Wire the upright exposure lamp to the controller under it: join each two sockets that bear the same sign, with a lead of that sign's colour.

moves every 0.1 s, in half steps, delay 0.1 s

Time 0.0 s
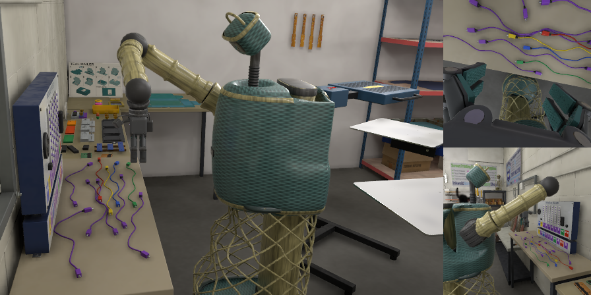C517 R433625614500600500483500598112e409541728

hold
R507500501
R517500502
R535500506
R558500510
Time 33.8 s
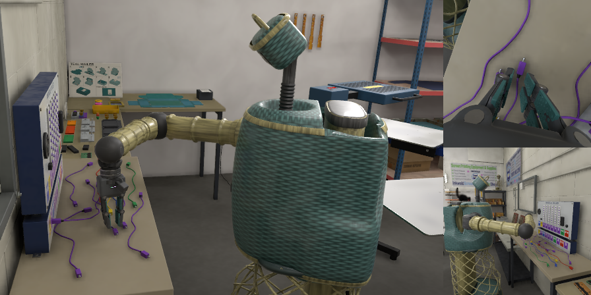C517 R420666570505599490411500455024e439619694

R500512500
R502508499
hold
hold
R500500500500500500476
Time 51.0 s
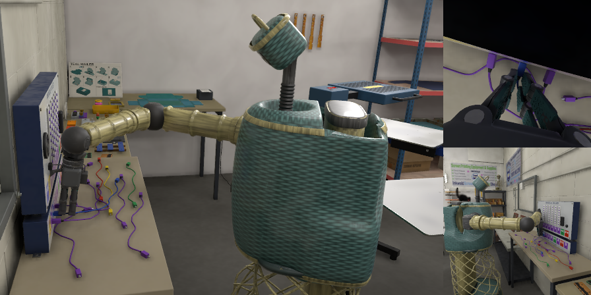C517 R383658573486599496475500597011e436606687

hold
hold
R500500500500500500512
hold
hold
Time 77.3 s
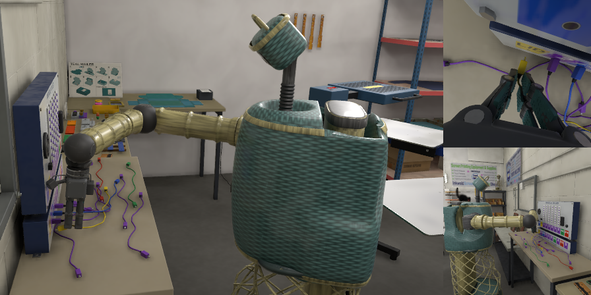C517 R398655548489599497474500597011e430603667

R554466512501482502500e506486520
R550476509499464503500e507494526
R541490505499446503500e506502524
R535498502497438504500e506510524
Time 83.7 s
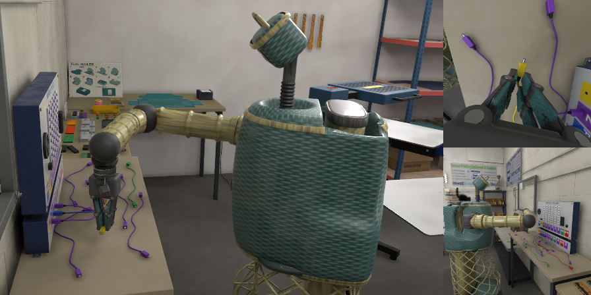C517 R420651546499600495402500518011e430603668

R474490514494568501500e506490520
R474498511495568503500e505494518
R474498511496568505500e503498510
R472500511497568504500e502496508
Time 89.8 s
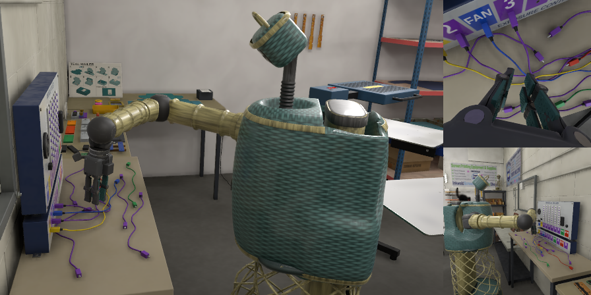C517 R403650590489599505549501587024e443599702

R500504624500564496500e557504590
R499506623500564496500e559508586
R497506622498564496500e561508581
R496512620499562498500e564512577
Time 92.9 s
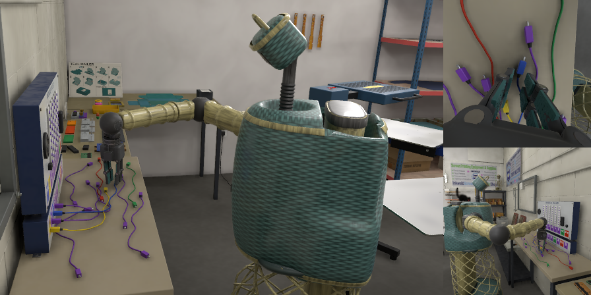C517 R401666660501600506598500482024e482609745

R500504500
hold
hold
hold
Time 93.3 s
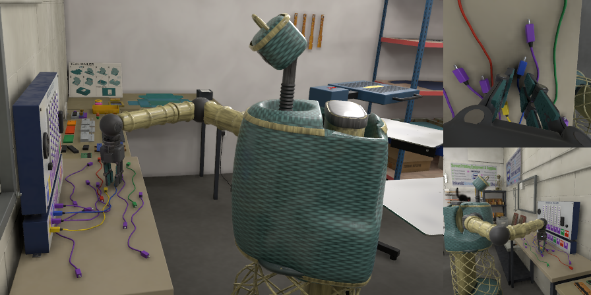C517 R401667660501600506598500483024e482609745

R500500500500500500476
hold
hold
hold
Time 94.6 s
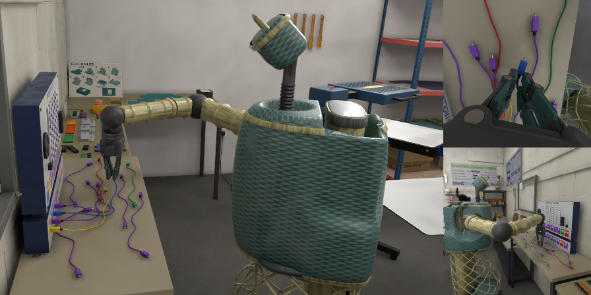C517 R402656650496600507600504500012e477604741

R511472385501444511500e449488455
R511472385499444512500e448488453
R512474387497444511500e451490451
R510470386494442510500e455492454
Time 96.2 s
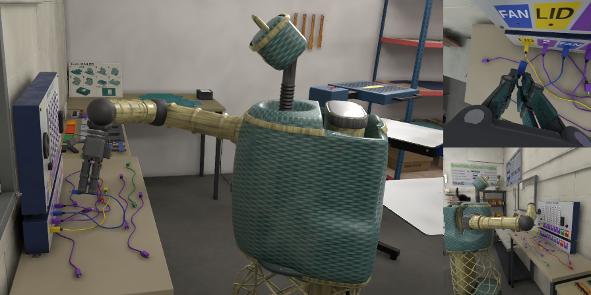C517 R403631553492592462480536591012e436604688

R472504485498496501500
R483502498
R491504500
hold
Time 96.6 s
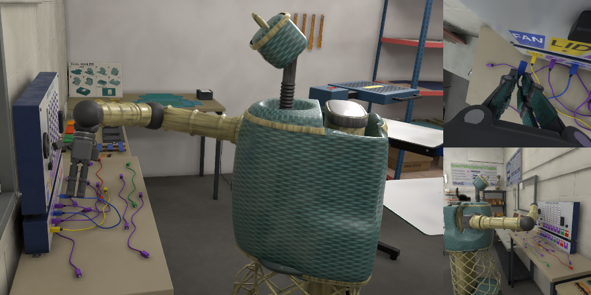C517 R398632549493591460477537590012e435605685

hold
hold
hold
hold
hold
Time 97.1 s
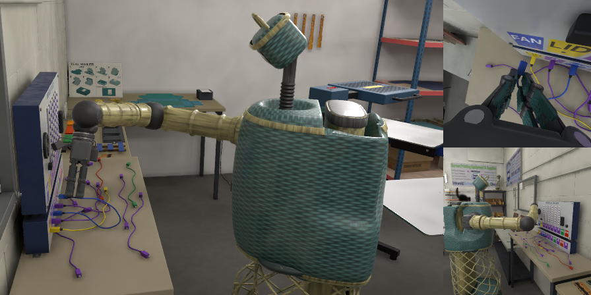C517 R398632549493591460477537590012e435605685

hold
R491500500500494500500
R481500499499488498500
R478500498
R480502497e495504487
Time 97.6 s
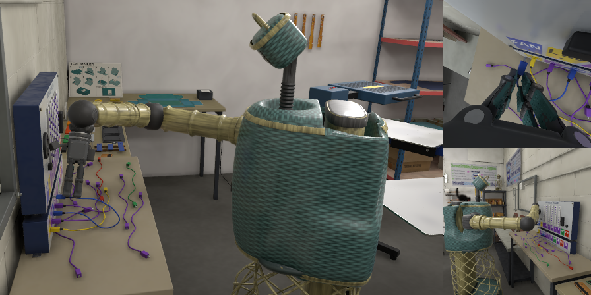C517 R395632549496591460472538588012e435605684

R485500497e495502487
R488498495e496500488
R491496496e496500493
R491498496501500502500
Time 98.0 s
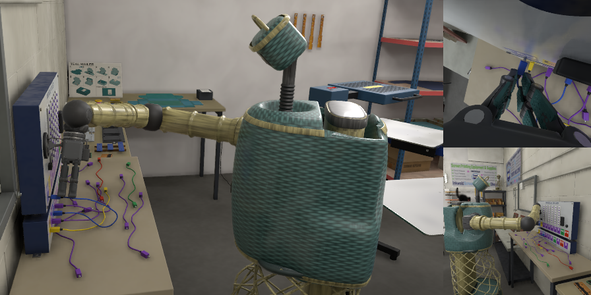C517 R393632549496591460472538588012e434606682

R487496498
R486498496
R484496495497502504500
R482498496
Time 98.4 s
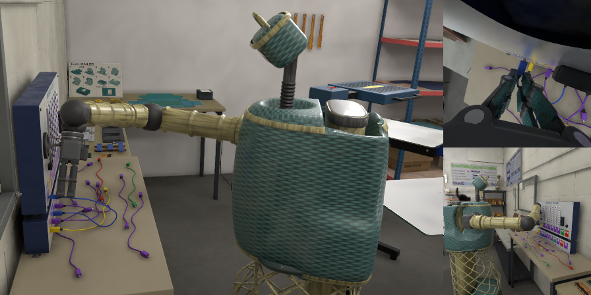C517 R392632548497592461472537589011e433605681

R484498495
hold
hold
R497500499
R503500501
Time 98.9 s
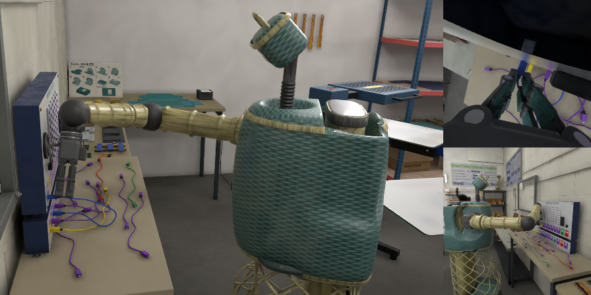C517 R391632548496592460473537589011e433605681

R504500503
hold
hold
R502498499
hold
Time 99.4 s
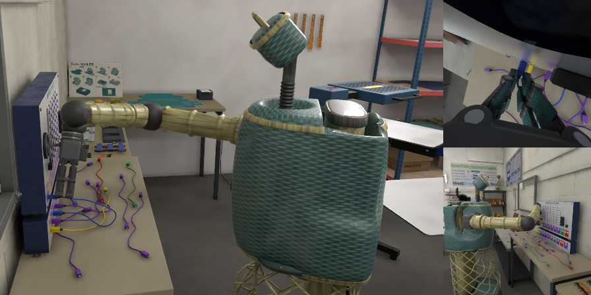C517 R391632548495591460472538588011e434605682

hold
hold
R500500500
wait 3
R500500500500500500512
hold
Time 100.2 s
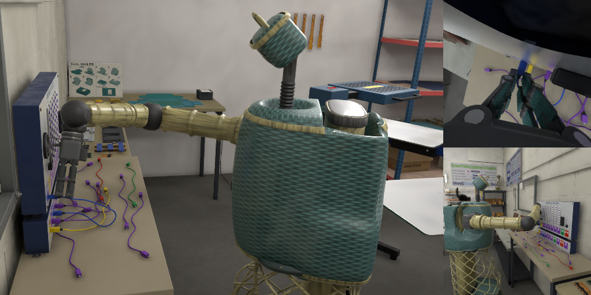C517 R391632548495591460472538588012e434605682

hold
hold
hold
hold
R513492502500500500495
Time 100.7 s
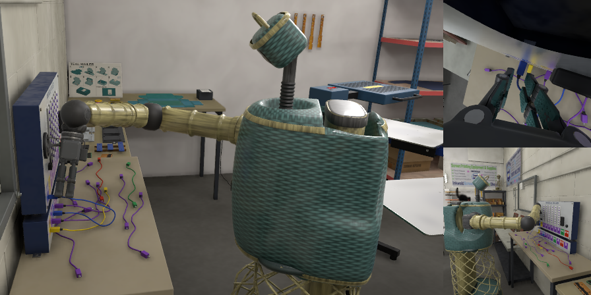C517 R391632548495591459472538588024e434605682

R528482510
R545470528503508501500e513482534
R552466551504520500500e522468550
R541480585511540499500e533462571
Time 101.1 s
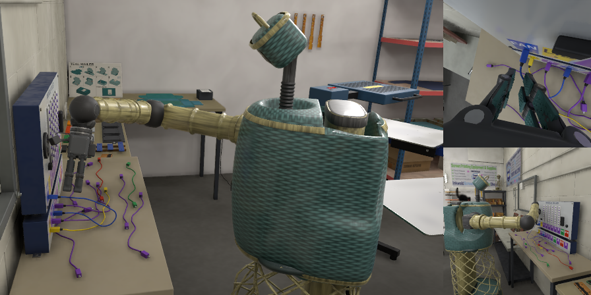C517 R399627554492592462478536591019e437601689

R523502612514556497500e542466584
R509522624515564494500e545472580
R505536624516566492500e545480576
R501546622516564492500e543492568
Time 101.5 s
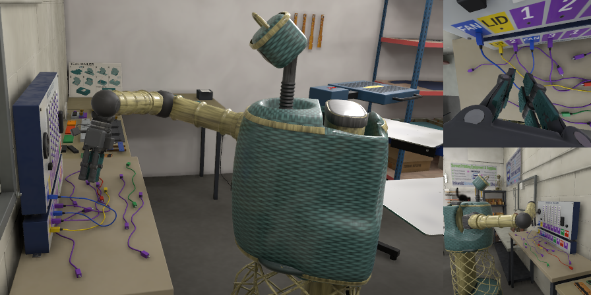C517 R403630579481596477521527594019e446595706

R500552620515562490500e541498560
R498556619512562489500e542508562
R495556618511562487500e542510557
R495558618510562485500e542514553
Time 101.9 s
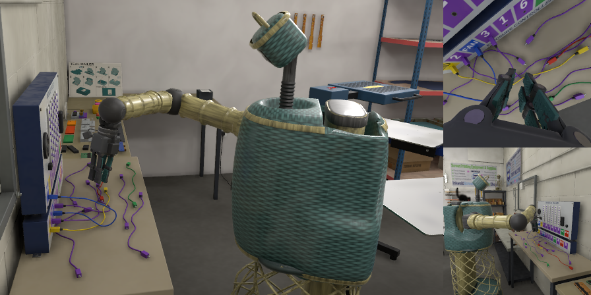C517 R402640601481598492558517580019e453596716

R494556616509560486500e544518553
R493552615506558486500e546518553
R493552610506556486500e543522547
R492546592505546488500e536522538
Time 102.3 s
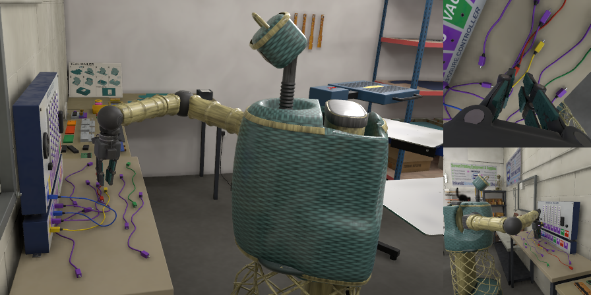C517 R401653629492600504590505544019e465601731

R494542569502536492500e529522530
R496532543502522495500
R499524519501510497500
R498514505
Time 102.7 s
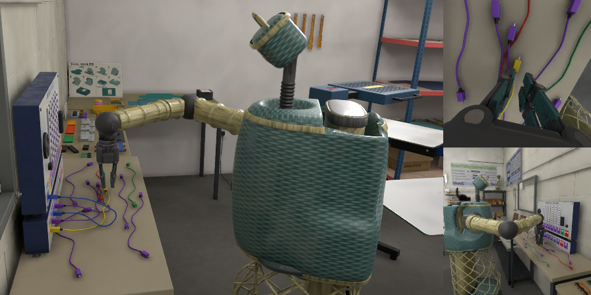C517 R400661639498600506596500527019e469604735

R500508500
hold
hold
hold
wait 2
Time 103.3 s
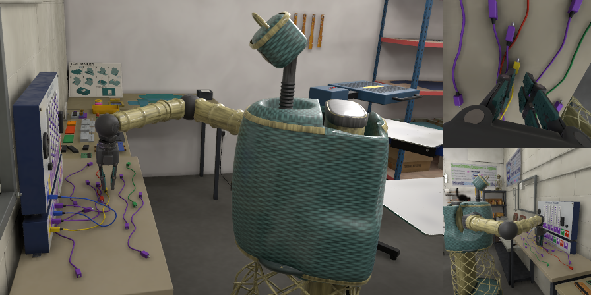C517 R400662639498600506596500526019e470605735

hold
R501498497
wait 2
R500500500
hold
R495506496
R494512492
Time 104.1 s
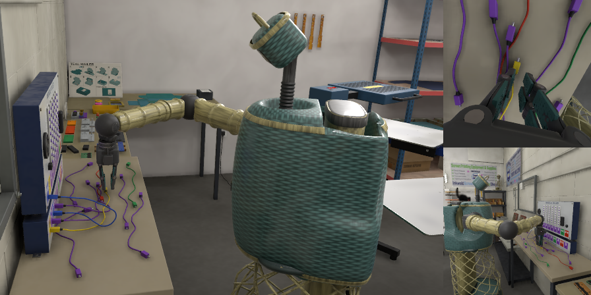C517 R400662639498600506596501526019e469605735

R493518490
R494520492
R495516496
R496510497
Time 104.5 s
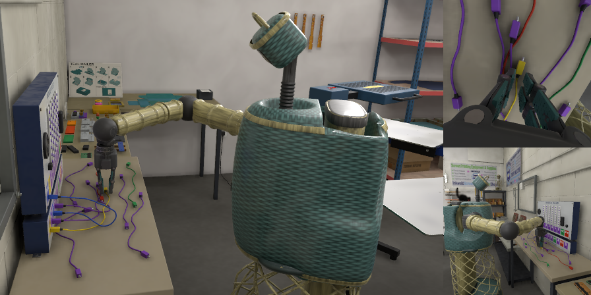C517 R398666638498600506596500526019e468606734

R499504498
hold
hold
hold
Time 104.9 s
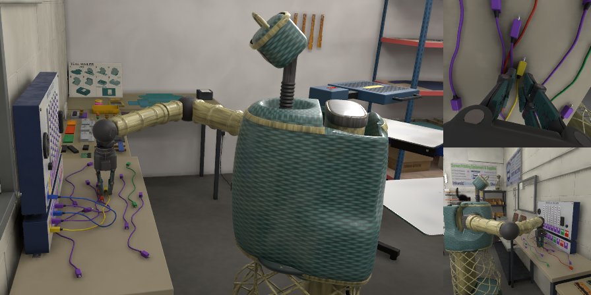C517 R398666637498600506596501526019e468606733

R500500500500500500481
Re500506500
hold
hold
hold
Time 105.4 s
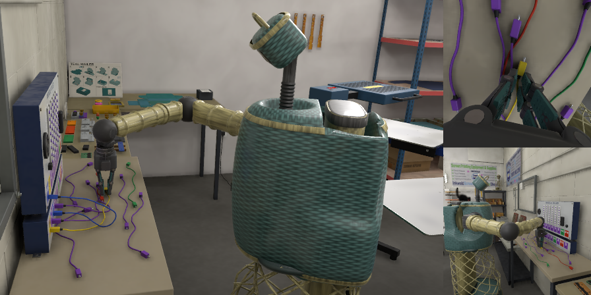C517 R398666638498600506596501526012e468607733

hold
R509496500
R518494504
R521498505
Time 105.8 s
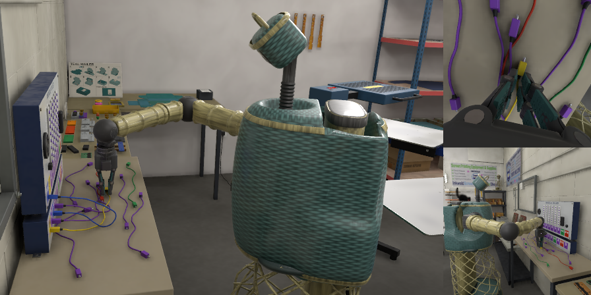C517 R400666638498600506596501526011e469606734

R519502506
R511504503
hold
R501500497
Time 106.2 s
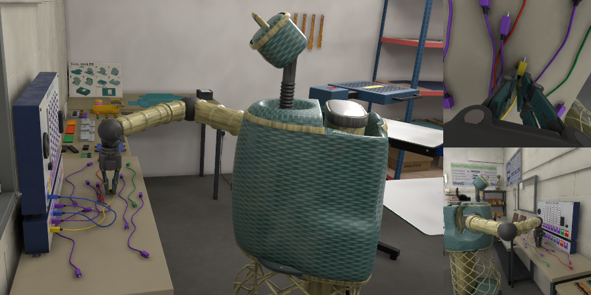C517 R402666639498600506596501526011e470606736

hold
R500500500500500500510
R500500500500500500508
hold
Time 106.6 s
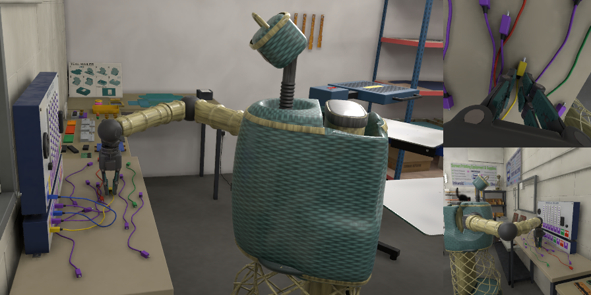C517 R402667639498600506596501526020e470606736

hold
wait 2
R502500499502500499500
R501502497510500502500e487502489
R501504497515500503500
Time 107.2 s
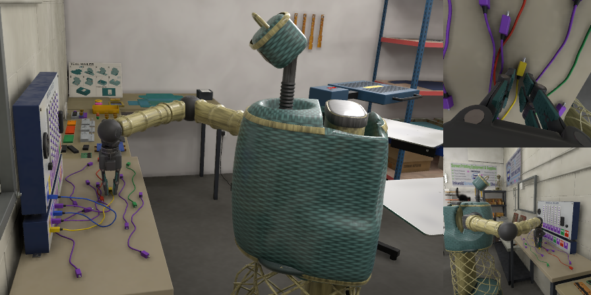C517 R403667639498600507596500526020e469606735

R501504497511500503500
hold
hold
R499500498
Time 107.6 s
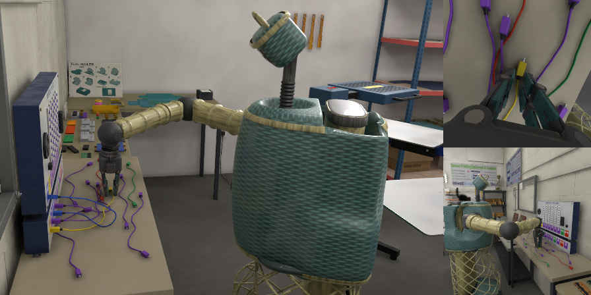C517 R403667639496599513596500526020e468606733

hold
hold
R500498500500500500480
hold
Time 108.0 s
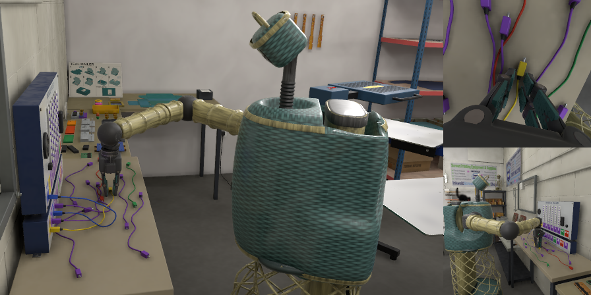C517 R402667638496599513596500526020e467606733

hold
R502500499
hold
hold
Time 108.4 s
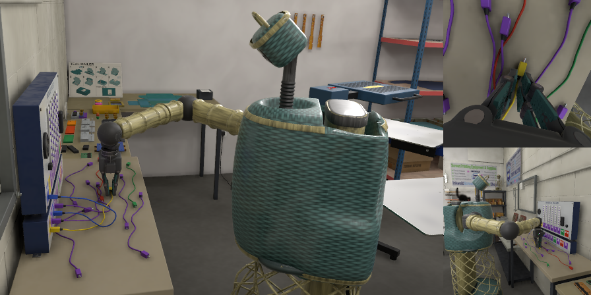C517 R402667638496599513596500526012e468605733

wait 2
R499488498
R500472496500498500500
R502450478500488500500e489478488
R504436457502476499500e479470477
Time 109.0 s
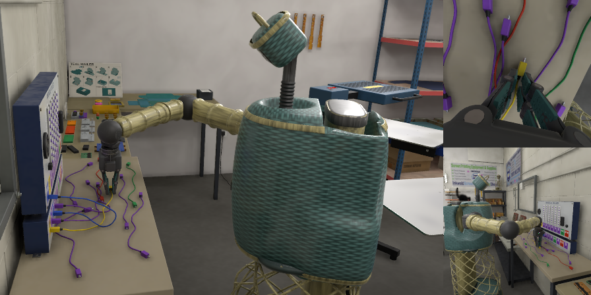C517 R403663638496599513596500528011e467603732

R504438427502462499500e461470460
R505444407502448499500e451472447
R504450396500442500500e447474440
R505456395500440500500e451476438
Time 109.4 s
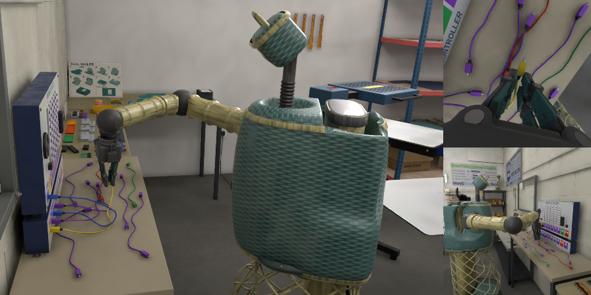C517 R404651621492599512582499557011e457597722

R503448399498440501500e455470436
R505450398500438500500e456476435
R502448397501438502500e457476432
R499450396499438503500e460474429
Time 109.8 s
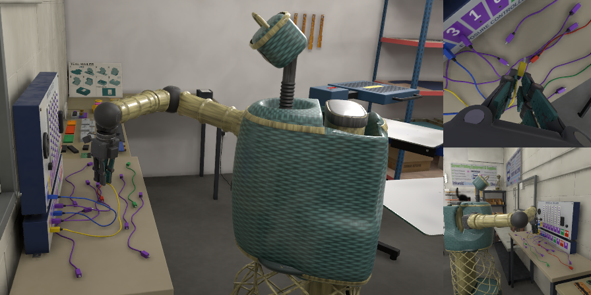C517 R404640599488599508549499587011e447591707

R497450397498438501500e462478429
R497450397498438501500e464484428
R492462396498436501500e465486421
R487476398498438501500e468496427
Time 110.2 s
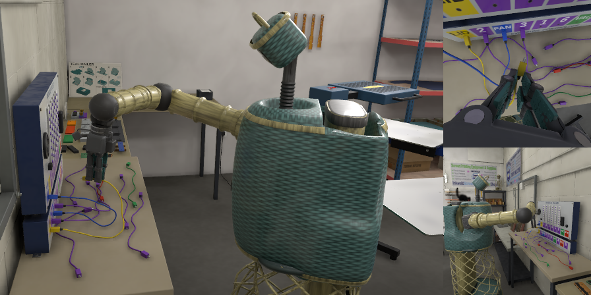C517 R404631580485599502511500599011e441587695

R474498421499454503500e472508435
R461518448499474503500e480516454
R464524474498488501500e489516474
R475516491e494512489
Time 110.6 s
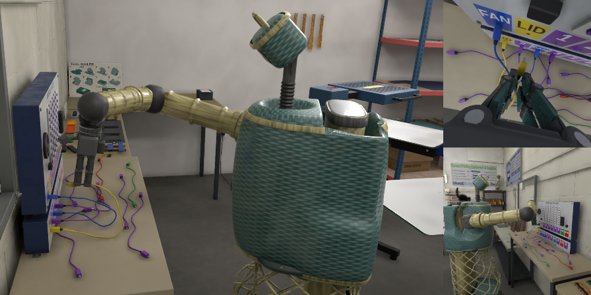C517 R399629563485599497476499597011e435587681

R487508500
R494504501
R497504499
hold
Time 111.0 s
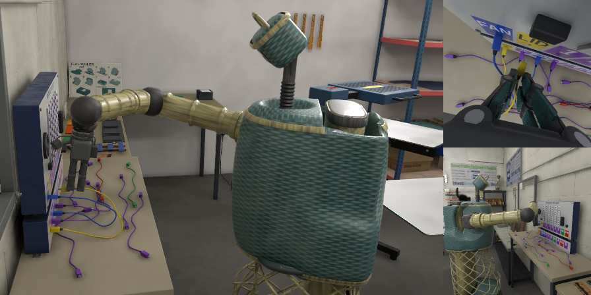C517 R395632561485599496474500597011e434589679

hold
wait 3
R501500502
hold
hold
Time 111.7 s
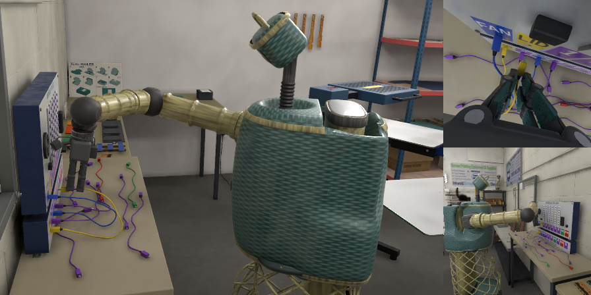C517 R395632562484599496475500597011e434589680

hold
R489500497
R479500495501500502500
R477500494
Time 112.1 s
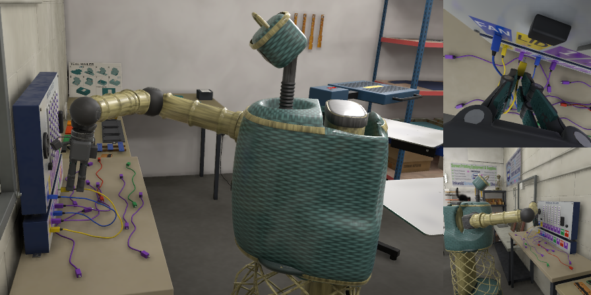C517 R394632561484599496475500597011e434589679

R479498495
R485498497e497508495
R489500497
R491500496
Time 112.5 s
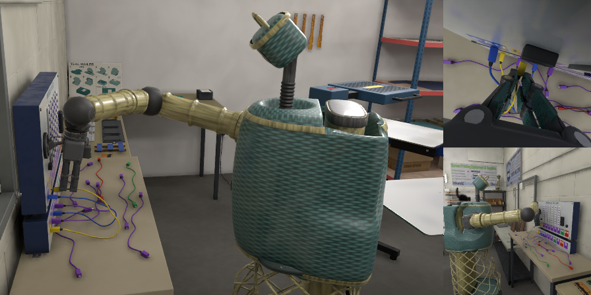C517 R389632561484599496475500597011e433589677

R489500497499500503500
R486500496
R485502497
R485502497
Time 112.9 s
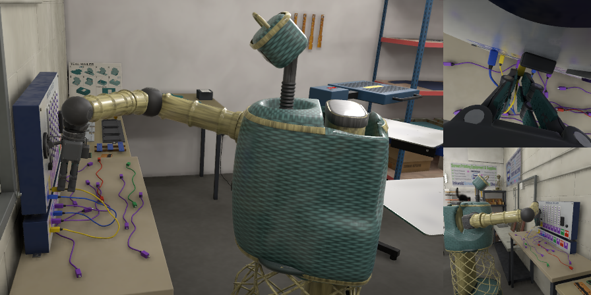C517 R388631560484599496474500597011e433589676

R485502497499502503500
hold
hold
R496504500
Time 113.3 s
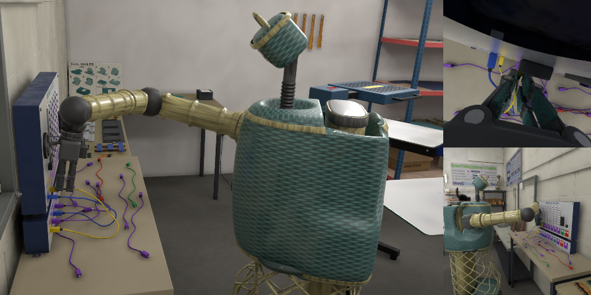C517 R387631560484599496475500597011e433589676

R503504501
R504504503499500503500
hold
hold
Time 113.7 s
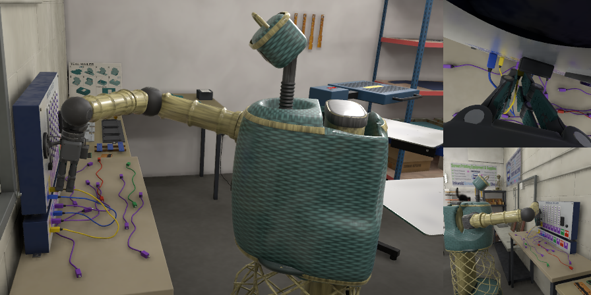C517 R387632560482598495475500597011e433589677

R500498500500500500500
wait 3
R502500499500500500512
hold
hold
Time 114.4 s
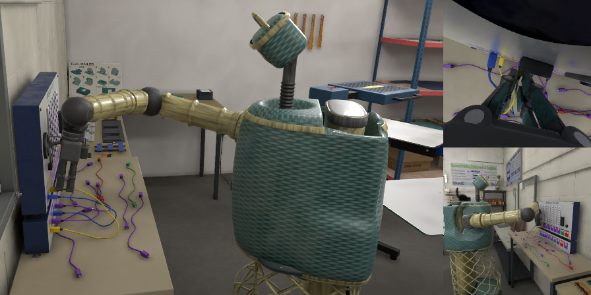C517 R387632560482598495475500597012e433588677

hold
hold
hold
R511492503
R525484509502502499500
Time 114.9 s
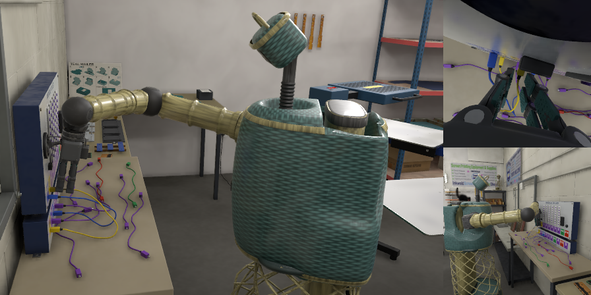C517 R388632560482598495475500597024e434588677

R548472522502508499500e510484524
R564466536501518497500e517482541
R570474560499536498500e526480557
R566490582501556497500e532480569
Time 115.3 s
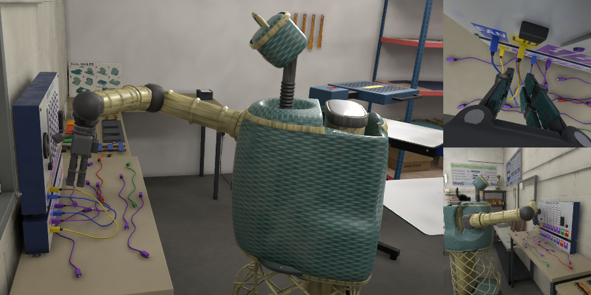C517 R399626566482598497484500599024e437584686

R563502593500566496500e535490574
R560512595500570496500e538496575
R555534595500570496500e540508579
R552552594500568496500e541518578
